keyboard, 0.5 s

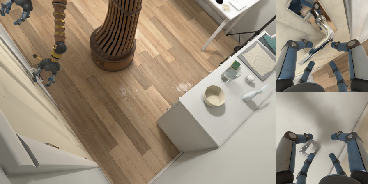R -684 1079 928, -64 58 -51, 63 0 -78, 90, tips 0 -55 179, 54 0 178, 0 54 178, -54 0 178. L -484 1282 577, -49 70 -52, -68 7 73, 90, tips 0 55 179, 55 0 179, 0 -55 179, -55 0 179. Camera 2245, 15 92 37, 99 -16 0

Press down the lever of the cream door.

R> x1 L> a10 f42 w8 i4 j4
